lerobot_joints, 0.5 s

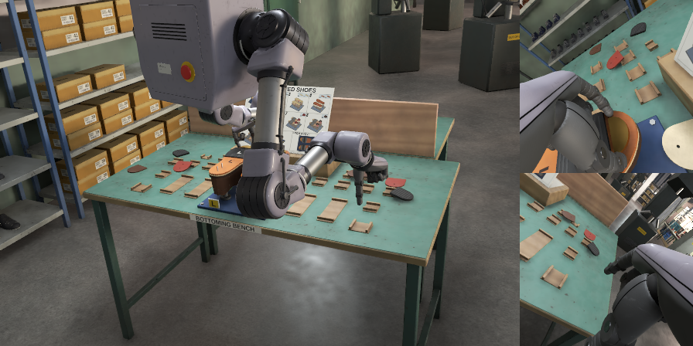R joints -38 15 135 10 -51 0, 307 -288 220, 15 0 -99, 97 18 15, 71, tips 16 -12 123, 26 105 125, 5 44 74, -11 40 66, -27 38 59. L joints 31 3 48 -32 -92 115, 521 409 144, 2 2 -100, 40 -92 -1, 35, tips 14 -9 124, 23 -75 126, 5 -43 68, -12 -41 60, -27 -38 55. Torso joints 662. Base. Camera -795 -938 837, 66 64 -40, 67 -74 -7
{"right_j1.pos": -37.7, "right_j2.pos": 14.6, "right_j3.pos": 135.0, "right_j4.pos": 10.0, "right_j5.pos": -50.5, "right_j6.pos": -0.2, "right_grip.pos": 74, "right_thumb_x.pos": 15.6, "right_thumb_y.pos": -12.1, "right_thumb_z.pos": 122.7, "right_index_x.pos": 25.8, "right_index_y.pos": 104.6, "right_index_z.pos": 124.7, "right_middle_x.pos": 5.0, "right_middle_y.pos": 43.7, "right_middle_z.pos": 73.8, "right_ring_x.pos": -11.3, "right_ring_y.pos": 40.2, "right_ring_z.pos": 65.6, "right_little_x.pos": -27.0, "right_little_y.pos": 37.6, "right_little_z.pos": 59.1, "left_j1.pos": 30.9, "left_j2.pos": 2.9, "left_j3.pos": 47.7, "left_j4.pos": -32.4, "left_j5.pos": -92.3, "left_j6.pos": 114.6, "left_grip.pos": 36, "left_thumb_x.pos": 14.4, "left_thumb_y.pos": -9.4, "left_thumb_z.pos": 124.2, "left_index_x.pos": 23.0, "left_index_y.pos": -75.0, "left_index_z.pos": 125.6, "left_middle_x.pos": 5.0, "left_middle_y.pos": -43.4, "left_middle_z.pos": 68.0, "left_ring_x.pos": -11.5, "left_ring_y.pos": -41.1, "left_ring_z.pos": 59.8, "left_little_x.pos": -27.3, "left_little_y.pos": -38.3, "left_little_z.pos": 54.9, "t1.pos": 662.4, "forward.pos": 0.0, "left.pos": 0.0, "turn_left.pos": 0.0}

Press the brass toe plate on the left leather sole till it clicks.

{"right_j1.pos": -37.8, "right_j2.pos": 14.6, "right_j3.pos": 135.0, "right_j4.pos": 10.0, "right_j5.pos": -50.5, "right_j6.pos": -0.2, "right_grip.pos": 74, "right_thumb_x.pos": 15.7, "right_thumb_y.pos": -12.1, "right_thumb_z.pos": 122.7, "right_index_x.pos": 25.8, "right_index_y.pos": 104.5, "right_index_z.pos": 124.8, "right_middle_x.pos": 5.0, "right_middle_y.pos": 43.7, "right_middle_z.pos": 74.0, "right_ring_x.pos": -11.4, "right_ring_y.pos": 40.2, "right_ring_z.pos": 65.8, "right_little_x.pos": -27.1, "right_little_y.pos": 37.4, "right_little_z.pos": 59.1, "left_j1.pos": 29.2, "left_j2.pos": 2.9, "left_j3.pos": 53.5, "left_j4.pos": -32.5, "left_j5.pos": -95.9, "left_j6.pos": 112.5, "left_grip.pos": 41, "left_thumb_x.pos": 15.2, "left_thumb_y.pos": -8.2, "left_thumb_z.pos": 124.2, "left_index_x.pos": 24.0, "left_index_y.pos": -83.7, "left_index_z.pos": 125.6, "left_middle_x.pos": 5.0, "left_middle_y.pos": -43.2, "left_middle_z.pos": 73.7, "left_ring_x.pos": -11.4, "left_ring_y.pos": -39.9, "left_ring_z.pos": 65.5, "left_little_x.pos": -27.3, "left_little_y.pos": -37.3, "left_little_z.pos": 58.6, "t1.pos": 662.5, "forward.pos": 0.0, "left.pos": 0.1, "turn_left.pos": 0.0}
